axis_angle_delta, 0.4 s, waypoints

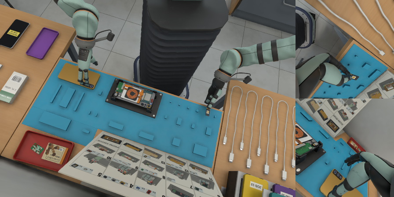R 283 -387 69, 2 5 -100, 93 -38 0, 81, tips 12 -8 104, 17 86 105, 4 86 105. L 431 64 40, 86 -51 -6, 9 4 99, 0, tips 14 -35 104, 15 -44 105, 5 -38 52. Base. Camera 647 -244 724, -36 10 -93, 7 99 8

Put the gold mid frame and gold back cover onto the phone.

right position: -2.1 -5.7 -1.6; rotation: -0.96 0.27 -0.10 3.1; thumb: 0.0 0.0 0.0; index: 0.0 0.0 0.0; middle: 0.0 0.0 0.0
left position: 0.0 0.0 0.0; thumb: 0.2 -0.8 -0.3; index: 0.1 1.0 -0.4; middle: 0.0 0.0 0.0
base: 0.0 0.0 0.0
